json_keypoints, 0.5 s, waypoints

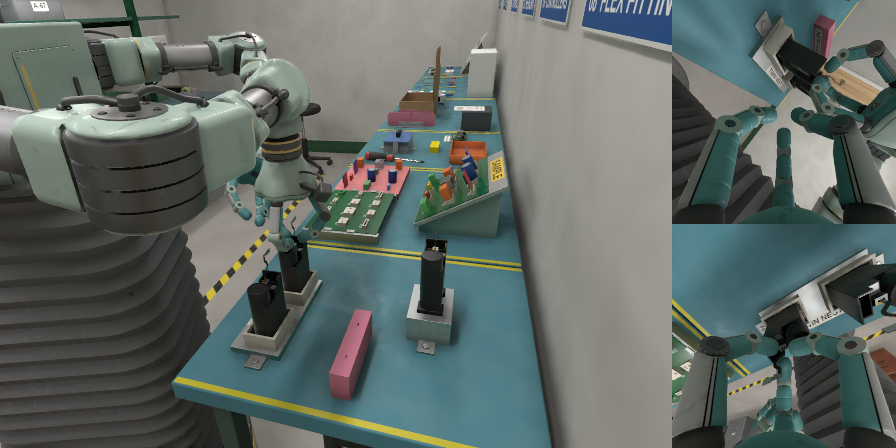R 458 -115 105, 0 0 -100, -99 -16 0, 15, tips 0 -15 132, 13 8 132, -14 8 132. L 392 -28 122, 7 -83 -55, 85 -24 47, 20, tips 0 18 146, 15 -9 147, -15 -9 146. Camera 515 -701 438, 2 89 -46, 100 -6 -5
{"right": {"points": [458.5, -115.1, 225.2, 475.5, -112.4, 105.2, 441.2, -118.1, 105.2], "thumb": [0.0, -15.5, 132.1], "index": [12.6, 7.6, 132.3], "middle": [-13.8, 8.1, 132.0]}, "left": {"points": [383.7, 71.7, 187.9, 408.5, -33.0, 131.2, 374.7, -23.5, 112.7], "thumb": [0.0, 17.9, 146.4], "index": [15.5, -8.9, 146.7], "middle": [-15.4, -9.1, 146.2]}}

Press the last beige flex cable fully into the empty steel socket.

{"right": {"points": [458.0, -115.6, 231.4, 475.4, -112.8, 111.3, 440.4, -118.6, 111.4], "thumb": [0.0, -15.5, 132.6], "index": [13.0, 7.7, 132.3], "middle": [-13.6, 8.0, 132.9]}, "left": {"points": [383.9, 71.6, 187.6, 408.9, -33.2, 131.0, 374.7, -23.5, 112.3], "thumb": [0.0, 17.3, 146.0], "index": [15.4, -8.8, 146.8], "middle": [-15.3, -9.1, 145.9]}}
